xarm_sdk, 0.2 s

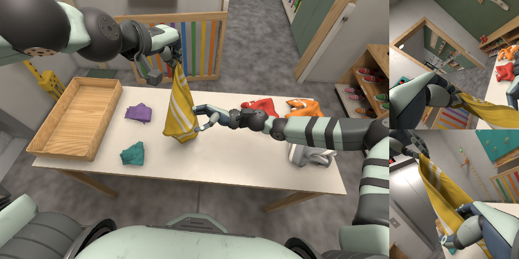R 425 39 237, -58 81 -8, 81 59 0, 44, tips 12 11 105, 18 68 105, 3 67 105, -10 68 102. L 482 84 413, 31 -16 -94, -80 48 -35, 0, tips 13 -32 106, 17 -45 106, 2 -40 107, -11 -38 102. Base. Head 5 58. Camera 123 6 687, 52 5 -85, 9 -100 0
right.set_servo_cartesian([425.4, 38.6, 237.3, 177.4, -85.4, 128.5])
right.set_gripper_position(460)
right.move_thumb(12.4, 11.3, 104.7)
right.move_index(17.6, 67.6, 105.0)
right.move_middle(3.0, 67.5, 104.9)
right.move_ring(-10.3, 67.7, 102.0)
left.set_servo_cartesian([481.9, 83.5, 413.1, -159.6, 0.9, -120.5])
left.set_gripper_position(0)
left.move_thumb(12.5, -32.1, 106.0)
left.move_index(16.9, -44.9, 106.2)
left.move_middle(2.4, -40.5, 106.8)
left.move_ring(-10.8, -37.9, 102.3)
base.move(0.0, 0.0, 0.0)
head.move(5.1, 58.1)

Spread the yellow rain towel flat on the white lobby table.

right.set_servo_cartesian([425.9, 38.7, 237.0, 177.5, -85.4, 128.5])
right.set_gripper_position(454)
right.move_thumb(12.5, 12.7, 104.7)
right.move_index(17.6, 67.2, 105.0)
right.move_middle(3.0, 67.1, 104.9)
right.move_ring(-10.3, 67.4, 102.0)
left.set_servo_cartesian([481.9, 83.4, 413.2, -159.6, 1.0, -120.5])
left.move_thumb(16.3, -67.5, 88.1)
left.move_index(15.6, -25.9, 97.8)
left.move_middle(4.7, -28.8, 99.8)
left.move_ring(-10.8, -37.8, 102.3)
